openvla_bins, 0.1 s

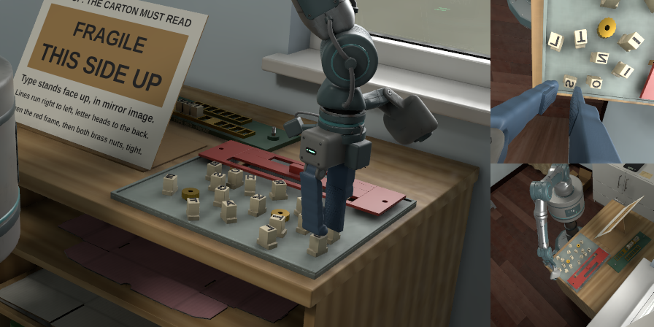R 124 85 1185, -5 92 38, 71 -23 66, 25. Base. Camera 576, 6 -93 -37

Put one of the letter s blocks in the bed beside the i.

128 128 128 128 128 128 71 128 128 128
